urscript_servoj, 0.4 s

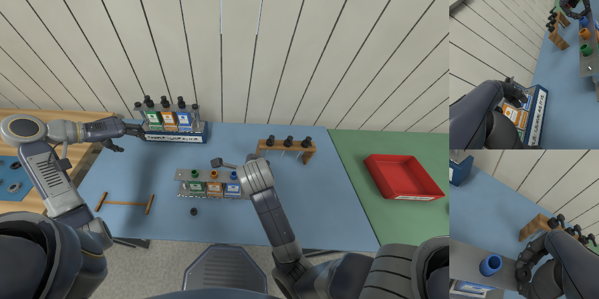R joints -47 11 9 120 -31 -104 37, 394 -65 137, 0 0 -100, 97 -26 0, 15, tips 6 29 123, 23 54 124, 3 62 126, -10 41 57, -22 41 51. L joints 62 38 -22 97 73 -105 -64, 450 349 226, 32 -11 -94, -51 81 -27, 71, tips 15 -4 124, 24 -89 126, 6 -90 126, -10 -41 66, -22 -39 60. Torso joints 609. Base. Camera 106 7 662, 60 3 -80, 5 -100 0
servoj([-0.8180, 0.1993, 0.1634, 2.0929, -0.5431, -1.8066, 0.6531]) # right
rq_move(216) # right
set_thumb([0.006, 0.029, 0.123]) # right
set_index([0.023, 0.054, 0.124]) # right
set_middle([0.003, 0.062, 0.126]) # right
set_ring([-0.010, 0.041, 0.057]) # right
set_little([-0.022, 0.041, 0.051]) # right
servoj([1.0880, 0.6604, -0.3903, 1.7012, 1.2746, -1.8319, -1.1167]) # left
rq_move(67) # left
set_thumb([0.015, -0.004, 0.124]) # left
set_index([0.024, -0.089, 0.126]) # left
set_middle([0.006, -0.090, 0.126]) # left
set_ring([-0.010, -0.041, 0.066]) # left
set_little([-0.022, -0.039, 0.060]) # left
set_torso([0.609])
set_base([0.000, 0.000, 0.0000])

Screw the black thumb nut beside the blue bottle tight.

servoj([-0.8117, 0.2188, 0.1665, 2.0985, -0.5527, -1.8307, 0.6390]) # right
rq_move(201) # right
set_thumb([0.006, 0.025, 0.123]) # right
set_index([0.024, 0.058, 0.124]) # right
set_middle([0.003, 0.065, 0.126]) # right
set_little([-0.021, 0.041, 0.051]) # right
servoj([1.0881, 0.6597, -0.3904, 1.7022, 1.2744, -1.8319, -1.1163]) # left
set_thumb([0.014, -0.004, 0.124]) # left
set_index([0.024, -0.090, 0.126]) # left
set_middle([0.006, -0.090, 0.125]) # left
set_little([-0.021, -0.039, 0.059]) # left
